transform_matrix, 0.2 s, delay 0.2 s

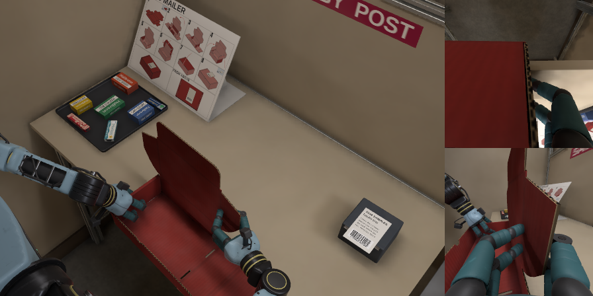R 499 -152 942, 28 96 -3, 96 -28 -1, 0, tips 19 2 126, 19 15 130, -19 13 131, -19 1 129. L 425 99 823, 52 -4 -86, 6 100 -1, 4, tips 18 13 127, 19 -7 125, -19 -7 127, -19 13 129. Base. Camera 44 -576 1919, 48 44 -76, 67 -74 0
right matrix: 0.016 0.960 0.281 0.499 0.031 -0.281 0.959 -0.152 0.999 -0.007 -0.034 0.942; gripper: 0.000; thumb: 0.019 0.002 0.126; index: 0.019 0.015 0.130; middle: -0.019 0.013 0.131; ring: -0.019 0.001 0.129
left matrix: -0.854 0.060 0.517 0.425 0.047 0.998 -0.037 0.099 -0.518 -0.008 -0.855 0.823; gripper: 0.004; thumb: 0.018 0.013 0.127; index: 0.019 -0.007 0.125; middle: -0.019 -0.007 0.127; ring: -0.019 0.013 0.129
base: 0.000 0.000 0.000

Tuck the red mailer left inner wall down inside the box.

right matrix: 0.033 0.959 0.280 0.499 0.045 -0.282 0.958 -0.152 0.998 -0.019 -0.053 0.933; thumb: 0.018 0.018 0.116; index: 0.019 -0.019 0.109; middle: -0.019 -0.021 0.107; ring: -0.019 0.031 0.104
left matrix: -0.848 0.064 0.526 0.426 0.054 0.998 -0.035 0.101 -0.527 -0.001 -0.850 0.820; gripper: 0.010; thumb: 0.018 0.017 0.127; index: 0.019 -0.009 0.124; middle: -0.019 -0.010 0.127; ring: -0.019 0.017 0.129
